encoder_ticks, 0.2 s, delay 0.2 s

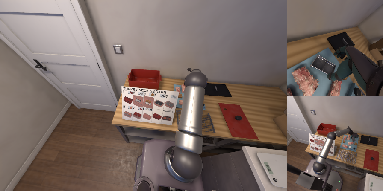R joints 8 69 -18 52 -20 38 66, 729 -266 79, 0 0 -100, 44 -90 0, 72, tips 15 3 124, 24 90 125, 6 91 125, -10 40 66, -21 39 60. Torso joints 794. Base. Camera 16 161 792, 60 8 -80, 13 -99 0
2139,2830,1845,2645,1824,2477,2799,72,15,3,124,24,90,125,6,91,125,-10,40,66,-21,39,60,794,0,0,2048

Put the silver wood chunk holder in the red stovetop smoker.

2139,2831,1845,2643,1824,2478,2799,73,15,3,124,24,90,125,6,91,125,-10,40,67,-21,39,60,794,0,0,2048
